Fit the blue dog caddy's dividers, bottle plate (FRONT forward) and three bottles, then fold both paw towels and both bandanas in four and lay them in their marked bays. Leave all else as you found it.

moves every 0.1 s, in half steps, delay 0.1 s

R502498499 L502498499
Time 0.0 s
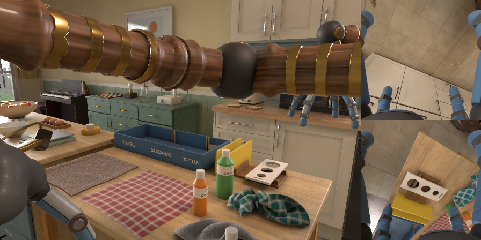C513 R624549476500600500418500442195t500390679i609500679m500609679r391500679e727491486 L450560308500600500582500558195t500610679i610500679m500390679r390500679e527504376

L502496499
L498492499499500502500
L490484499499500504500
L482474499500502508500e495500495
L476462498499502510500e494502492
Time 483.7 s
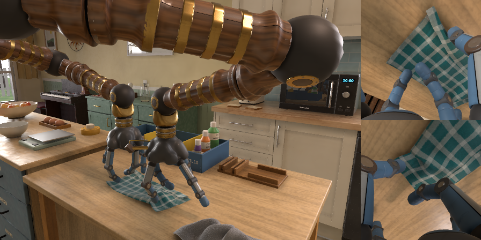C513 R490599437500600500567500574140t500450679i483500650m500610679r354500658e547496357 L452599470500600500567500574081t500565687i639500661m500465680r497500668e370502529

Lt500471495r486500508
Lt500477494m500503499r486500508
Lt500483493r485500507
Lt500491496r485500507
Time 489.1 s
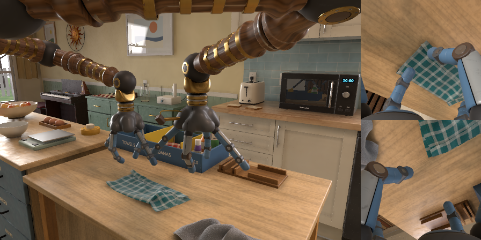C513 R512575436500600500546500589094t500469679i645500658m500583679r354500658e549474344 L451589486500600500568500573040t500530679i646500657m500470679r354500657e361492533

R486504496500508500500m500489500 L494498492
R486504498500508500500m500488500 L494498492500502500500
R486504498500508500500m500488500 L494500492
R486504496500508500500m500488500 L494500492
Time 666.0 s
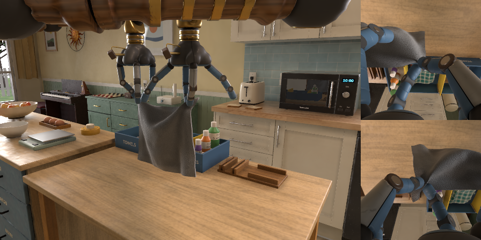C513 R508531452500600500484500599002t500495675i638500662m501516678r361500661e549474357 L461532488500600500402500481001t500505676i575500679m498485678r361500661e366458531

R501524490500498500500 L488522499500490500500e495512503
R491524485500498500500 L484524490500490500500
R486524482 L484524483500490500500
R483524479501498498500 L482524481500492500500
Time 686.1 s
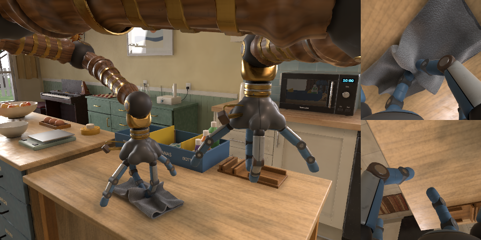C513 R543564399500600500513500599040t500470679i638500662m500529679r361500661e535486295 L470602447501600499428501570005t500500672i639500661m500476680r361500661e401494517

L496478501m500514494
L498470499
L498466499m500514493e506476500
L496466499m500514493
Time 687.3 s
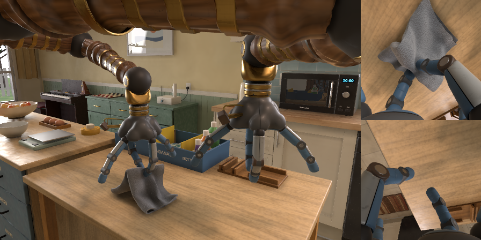C513 R543564399500600500513500599040t500470679i638500662m500529679r361500661e535486295 L469584448501600500428501570003t500501673i639500661m500477680r361500661e399482520

L497454512500496500500
L497452512500496500500
L498454514499496502500e490472506
L498454516499496502500e490468506
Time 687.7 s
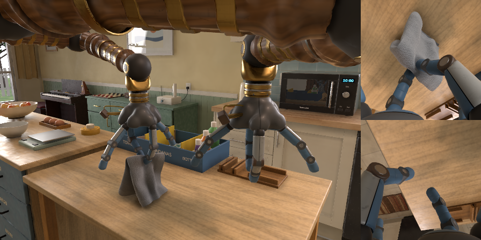C513 R543564399500600500513500599040t500470679i638500662m500529679r361500661e535486295 L469572451501600500427501568003t500501673i639500661m500478680r361500661e396475522

L497456518500496500500
L499458520
L500458525500496500500
L500462531
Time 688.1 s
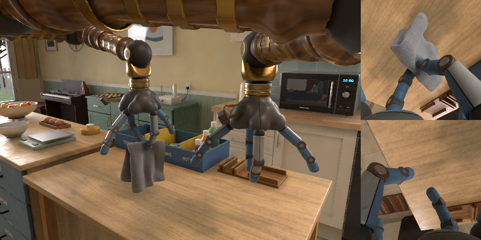C513 R543564399500600500513500599040t500470679i638500662m500529679r361500661e535486295 L470563455501600500425501566003t500501673i639500661m500478680r361500661e393469523

L499466537500496500500
L499472543
L500474548500496500500e477486508
L499480549e478482506
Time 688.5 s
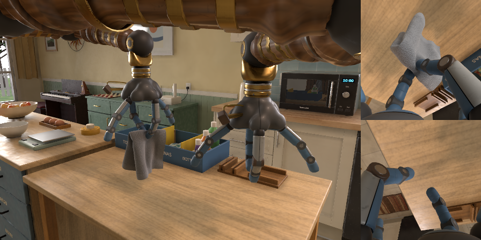C513 R543564399500600500513500599040t500470679i638500662m500529679r361500661e535486295 L470557462501600500423501564003t500501673i639500661m500478680r361500661e388467525

Re503498505 L501482552502496501500e477492508
L501480550e481496508
L499482549500498500500e480490507
L498486545e482492506
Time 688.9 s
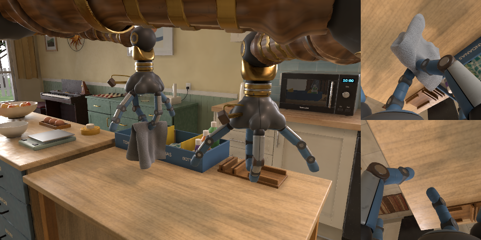C513 R543564399500600500513500599040t500470679i638500662m500529679r361500661e535486295 L471552475500600500422500562003t500501673i639500661m500478680r361500661e381463528

L499486535501498498500
L500490525
L498494514502498501500
hold
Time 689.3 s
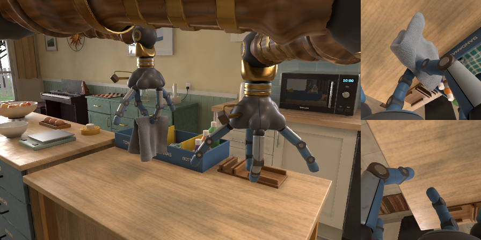C513 R543564399500600500513500599040t500470679i638500662m500529679r361500661e535486295 L471550482501600500421501561003t500501673i639500661m500478680r361500661e379462529

hold
hold
hold
hold
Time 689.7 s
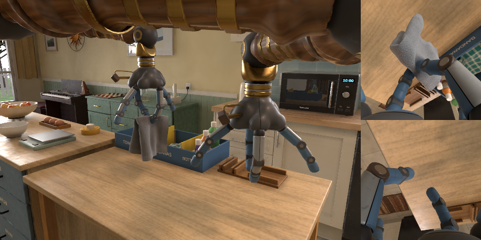C513 R543564399500600500513500599040t500470679i638500662m500529679r361500661e535486295 L471550482500600500421500561003t500501673i639500661m500478680r361500661e379462528

hold
Lr501500501
Li488500508r512500508
Li486500509r514500509
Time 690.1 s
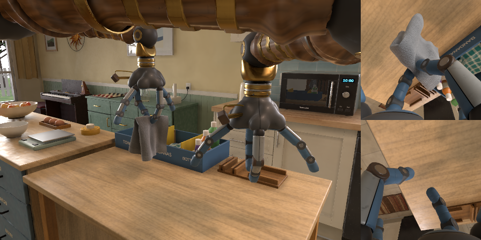C513 R543564399500600500513500599040t500470679i638500662m500529679r361500661e535486295 L471550482500600500421500561003t500501673i639500661m500478680r362500662e379462528

Li485500509r515500509
Li485500508r515500508
Li485500507r515500507
Li484500507r516500507
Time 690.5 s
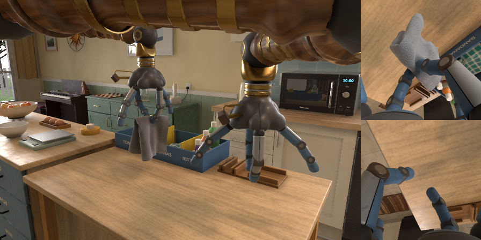C513 R543564399500600500513500599040t500470679i638500662m500529679r361500661e535486295 L471550482500600500421500561003t500501673i620500673m500478680r380500673e379462528

Li484500506r516500506
Li484500505r515500505
Li488500503r511500503
Li491500502r508500501
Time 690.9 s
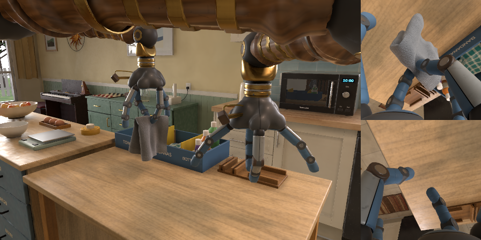C513 R543564399500600500513500599040t500470679i638500662m500529679r361500661e535486295 L471550482500600500421500561003t500501673i601500680m500478680r399500680e379462528

Li493500501r506500500
Li494500500r505500500
Li495500500r505500500
L498498501i495500499r505500500
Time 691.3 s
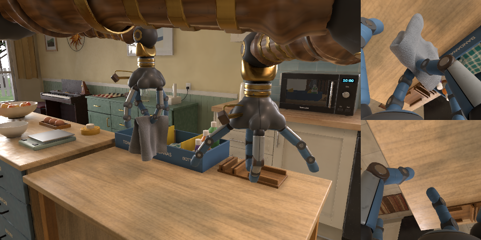C513 R543564399500600500513500599040t500470679i638500662m500529679r361500661e535486295 L471550482500600500421500561003t500501673i592500681m500478680r407500681e379462528

L500498508i495500499r505500500
L504498518i495500499r505500499
L506498531t500494495i495500499r505500499
L512496542i494500499r505500499
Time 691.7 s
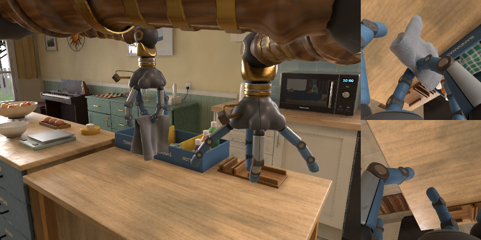C513 R543564399500600500513500599040t500470679i638500662m500529679r361500661e535486295 L472550485500600500421500561004t500502674i586500680m500478680r413500680e378463529

L515496552i495500499r505500499e498502501
L518496558r505500499
L517496560m500514493
L517496560
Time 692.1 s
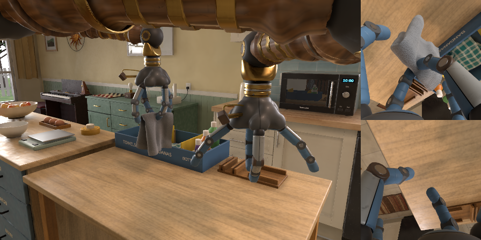C513 R543564399500600500513500599040t500470679i638500662m500529679r361500661e535486295 L476549497500600500421500561004t500502674i580500679m500478680r419500679e378464529

L517496560501500498500e504506499
L517494560e507502498
L517494560e516506496
L518496558t500493495e516510496
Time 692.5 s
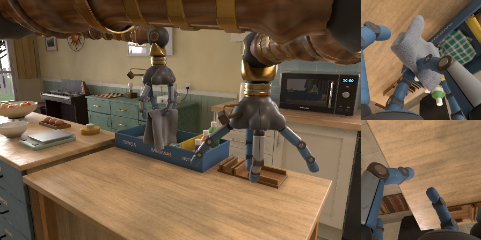C513 R543564399500600500513500599040t500470679i638500662m500529679r361500661e535486295 L480549509500600500421501561004t500502674i580500679m500478680r420500679e378464529

L518496558e518508494
L518496558e520504493
L517494560t500493494
L517494560
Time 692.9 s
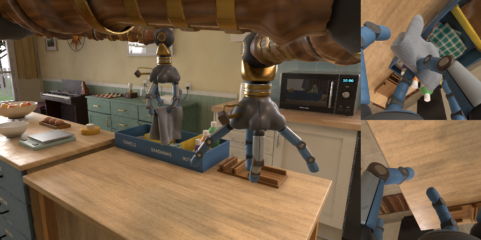C513 R543564399500600500513500599040t500470679i638500662m500529679r361500661e535486295 L485548522500600499421500561004t500502673i580500679m500478680r420500679e381465528

L517496560t500492494
L518498558t500491493
L514502555t500492494e532508488
L510506550
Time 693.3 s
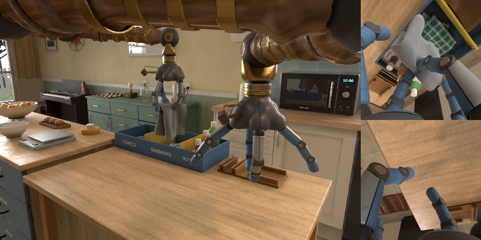C513 R543564399500600500513500599040t500470679i638500662m500529679r361500661e535486295 L490548537500600499421501561003t500501672i580500679m500478680r420500679e387468526

L504510538t500492494
L501514529t500492494
L498518524
L496520522
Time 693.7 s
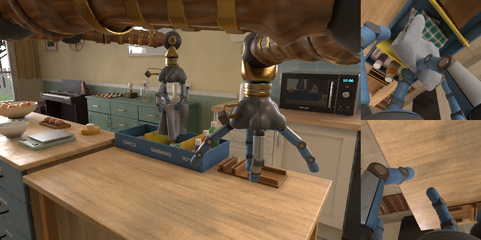C513 R543564399500600500513500599040t500470679i638500662m500529679r361500661e535486295 L492550545500600500421501561003t500502673i580500679m500479680r420500679e389470525

L495518517
L496514514
L497510510
L497504505
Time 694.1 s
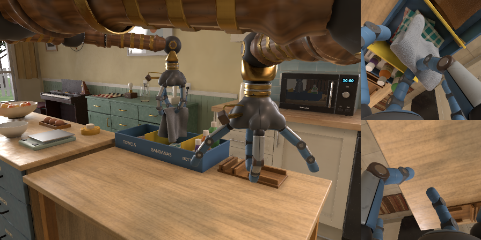C513 R543564399500600500513500599040t500470679i638500662m500529679r361500661e535486295 L492555550500600500421500561003t500502673i580500679m500479680r420500679e390474525

hold
hold
hold
hold
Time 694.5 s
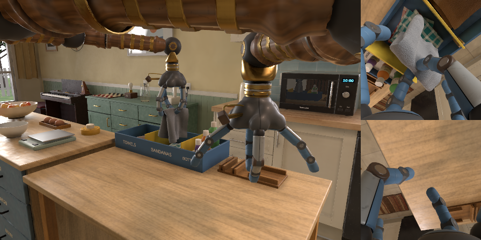C513 R543564399500600500513500599040t500470679i638500662m500529679r361500661e535486295 L492555550501600500421500561003t500501672i580500679m500478680r420500679e390474525

hold
hold
Lt500492493
hold
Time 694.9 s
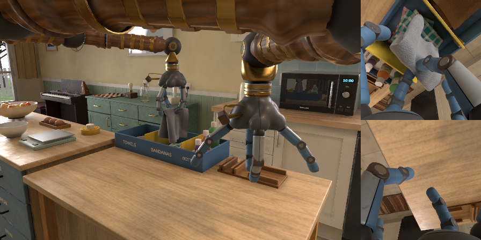C513 R543564399500600500513500599040t500470679i638500662m500529679r361500661e535486295 L492556550501600500421500561003t500501672i580500679m500478680r420500679e390474525

L496500501t500492494
L493500504
L485502509
L478506513t500493494
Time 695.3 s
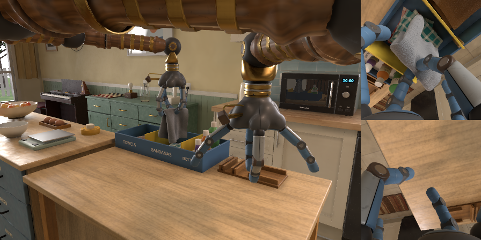C513 R543564399500600500513500599040t500470679i638500662m500529679r361500661e535486295 L491556551501600500421500561003t500501672i580500679m501479680r420500679e389474525

L473508516t500493495e493502504
L468508518
L467508522t500492494
L467512522
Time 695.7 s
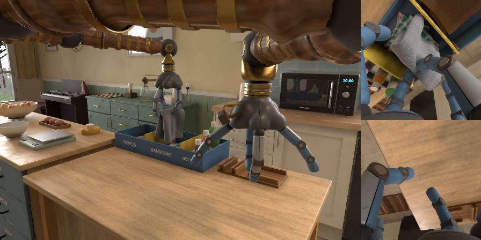C513 R543564399500600500513500599040t500470679i638500662m500529679r361500661e535486295 L486558555501600500421500561003t500501672i580500679m501479680r420500679e384474528

L467512522
L468512520
L468514520
L470514521e489504503
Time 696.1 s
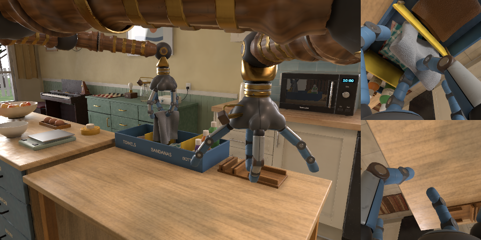C513 R543564399500600500513500599040t500470679i638500662m500529679r361500661e535486295 L479561560501600500421500561003t500501672i580500679m501479680r420500679e378477530

L470516519
L470514521
L470518521t500491493
L470518519
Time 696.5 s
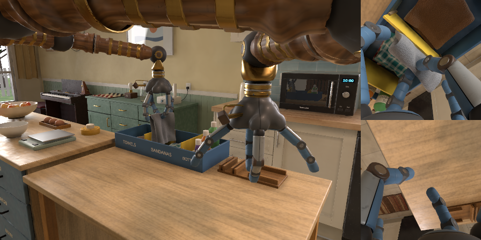C513 R543564399500600500513500599040t500470679i638500662m500529679r361500661e535486295 L473565564501600500421500561003t500501672i580500679m500479680r420500679e374478531

L470518519t500492494
L473518518t500493495
L475518516t500492494
L475518516t500493494
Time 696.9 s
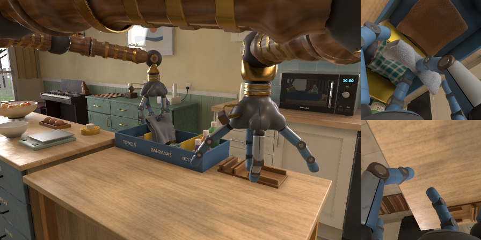C513 R543564399500600500513500599040t500470679i638500662m500529679r361500661e535486295 L468569568501600500421501561003t500501672i580500679m501479680r420500679e370481532

L475520518t500493495e500508500
L475520516e500508500
L476520514
L476520514
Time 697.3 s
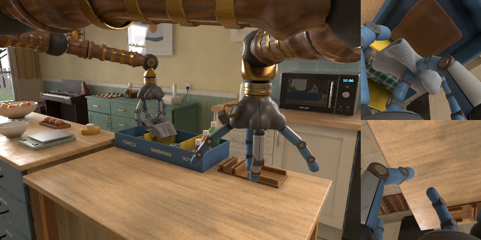C513 R543564399500600500513500599040t500470679i638500662m500529679r361500661e535485295 L463574572500600500421500561003t500501672i580500679m501479680r420500679e367483532

L475518516
L476520514
L478520513
L480518513
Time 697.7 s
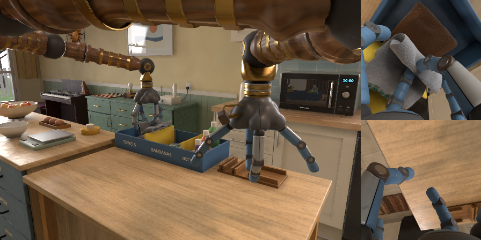C513 R543564399500600500513500599040t500470679i638500662m500529679r361500661e535485295 L459578575501600500421500561003t500501672i580500679m501479680r420500679e365485533

L478516513t500493494
L478516513
L477518515t500492494
L478518513t500491493
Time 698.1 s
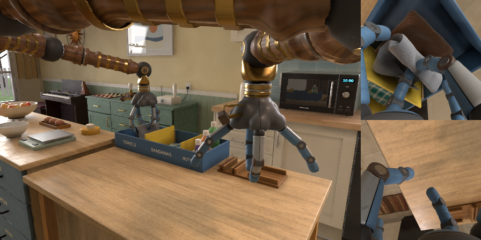C513 R543564399500600500513500599040t500470679i638500662m500529679r361500661e535485295 L455582578501600500421500561003t500501672i580500679m501479680r420500679e363487533

L480516511
L483514510t500492494e506506500
L485512510t500493495
L483510510t500492494
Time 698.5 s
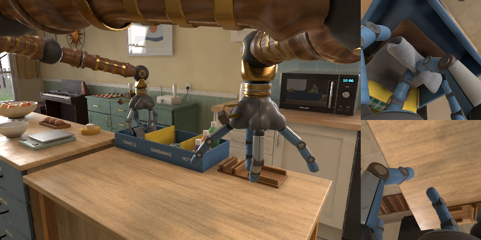C513 R543564399500600500513500599040t500470679i638500662m500529679r361500661e535486295 L451587581501600500421501561003t500501672i580500679m501478680r420500679e361489533

L483508508t500493494
L485508509t500493495
L488506507
L491504504
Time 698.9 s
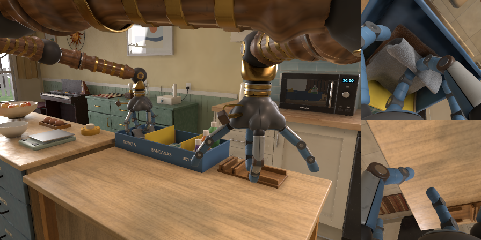C513 R543564399500600500513500599040t500470679i638500662m500529679r361500661e535486295 L448589584501600500421500561003t500501672i580500679m501479680r420500679e360491533

hold
hold
hold
L498500499
L496502499
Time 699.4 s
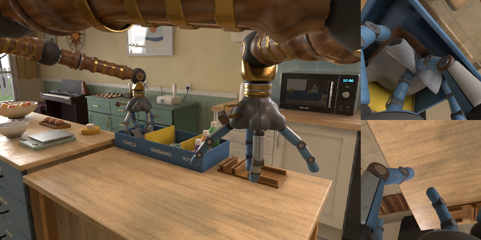C513 R543564399500600500513500599040t500470679i638500662m500529679r361500661e535486295 L448590584501600500421500561003t500501672i580500679m501478680r420500679e360491533

L496506499
L496510501t500493494
L496510501
L496510501t500492493
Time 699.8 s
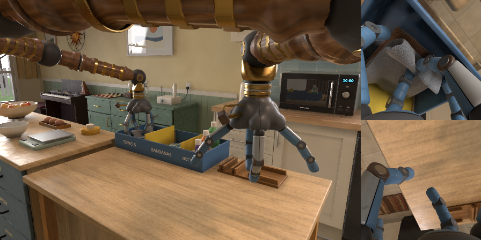C513 R543564399500600500513500599040t500470679i638500662m500529679r361500661e535486295 L448592584501600500421500561003t500501672i580500679m501479680r420500679e360492533

L496506499t500491493
L496504499t500492494
Lt500492495
Lt500492494
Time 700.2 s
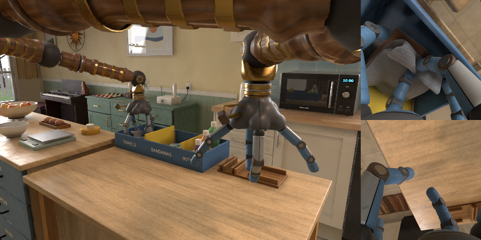C513 R543564399500600500513500599040t500470679i638500662m500529679r361500661e535486295 L447593584501600500421500561003t500501672i580500679m501479680r420500679e360493533

Lt500492494
Lt500493495
Lt500501499m499502499
Lt500511504
Lt500511504
Lt500511503
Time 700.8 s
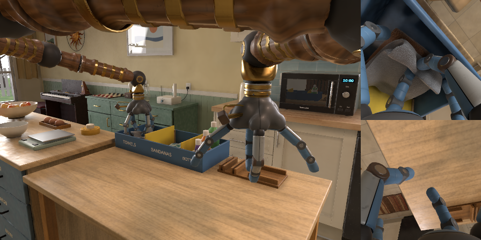C513 R543564399500600500513500599040t500470679i638500662m500529679r361500661e535486295 L447593584501600500421500561009t500507674i580500679m500479680r420500679e360493533

Lt500512503
Lt500512503
Lt500508501
Lt500501499
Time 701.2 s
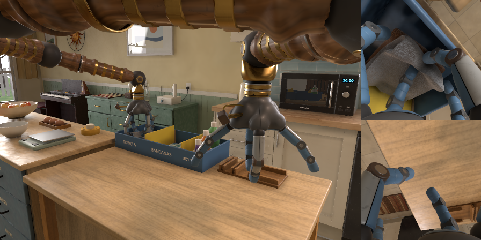C513 R543564399500600500513500599040t500470679i638500662m500529679r361500661e535486295 L447593584501600500421500561022t500521678i580500679m500480679r420500679e360493533

Lt500500497
Lt500502500
Lt500503502
hold
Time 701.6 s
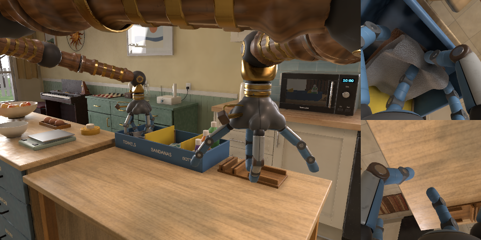C513 R543564399500600500513500599040t500470679i638500662m500529679r361500661e535486295 L447593584501600500421500561025t500525678i580500679m500480679r420500679e360493533

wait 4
L496498499
L496496501
L493494504
L490494506
L488490505
